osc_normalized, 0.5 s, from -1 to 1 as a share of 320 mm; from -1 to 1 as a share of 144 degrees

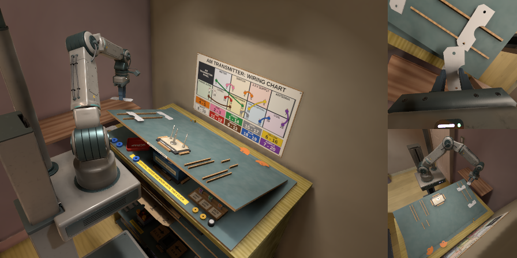R 416 434 1032, -14 -11 -98, -75 -63 18, 29. Base. Camera -188 -739 1700, 59 59 -56, 73 -68 7

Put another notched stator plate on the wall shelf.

[-0.230, 0.402, 0.067, 0.061, -0.026, 0.299, 0.58, 0.000, 0.000, 0.000]
